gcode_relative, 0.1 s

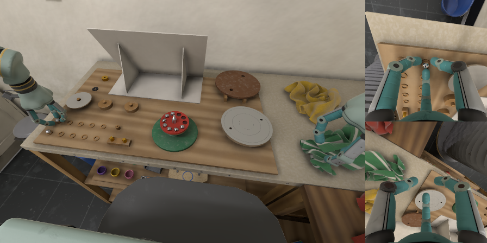R 325 -292 1047, 0 0 -100, 0 100 0, 40, tips 0 -28 146, 24 14 147, -24 14 147. L 432 551 888, 0 0 -100, 80 60 0, 23, tips 0 19 146, 17 -10 147, -17 -10 146. Base. Head 8 50. Camera 101 12 1357, 63 9 -77, 14 -99 0

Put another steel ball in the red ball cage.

T1 G91 G1 X0.0 Y0.0 Z0.0 A0.0 B0.0 C0.0 S39.9
T2 G91 G1 X0.0 Y0.0 Z0.0 A0.0 B0.0 C0.0 S23.1
